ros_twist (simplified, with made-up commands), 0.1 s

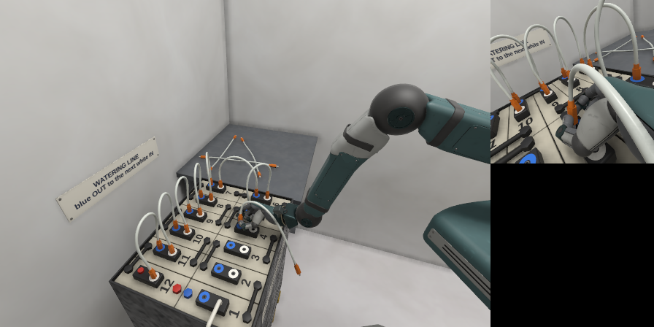R 367 595 892, -16 85 -51, 98 19 -1, 0, tips 24 37 104, 19 58 107, 6 46 62. Base. Camera -174 637 1479, 83 -11 -54, -13 -99 -1

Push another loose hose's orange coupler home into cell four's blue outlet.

twist: {linear: {x: 0.000, y: 0.002, z: -0.013}, angular: {x: 0.00, y: 0.00, z: 0.00}}
gripper: {position: 0.000}
thumb: {thumb_x: 0.000, thumb_y: 0.000, thumb_z: 0.000}
index: {index_x: 0.000, index_y: 0.000, index_z: 0.000}
middle: {middle_x: 0.000, middle_y: 0.000, middle_z: 0.000}
cmd_vel: {linear: {x: 0.000, y: 0.000}, angular: {z: 0.00}}
